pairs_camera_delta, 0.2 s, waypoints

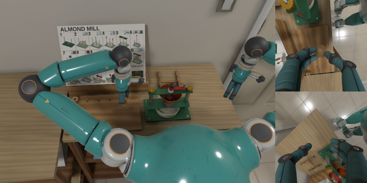R 402 -4 880, -2 64 77, -52 65 -55, 50, tips 0 -34 145, 12 33 146, -12 33 147. L -60 29 872, -2 63 77, -11 77 -63, 18, tips 0 18 145, 12 -18 146, -12 -16 147. Base. Camera 890, 2 -64 -77

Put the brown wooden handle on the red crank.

R: position x=+0 y=+0 z=+0 rotation rx=+0.0 ry=-0.1 rz=+0.0 grip=+1 thumb thumb_x=+0 thumb_y=+0 thumb_z=+0 index index_x=+0 index_y=+0 index_z=+0 middle middle_x=+0 middle_y=+0 middle_z=+0 | L: position x=+48 y=-25 z=-9 rotation rx=-0.4 ry=+2.8 rz=+2.8 grip=-14 thumb thumb_x=+0 thumb_y=-13 thumb_z=-5 index index_x=+0 index_y=+10 index_z=-3 middle middle_x=+0 middle_y=+10 middle_z=-4 | base forward=+0 left=+0 turn_left=+0.0
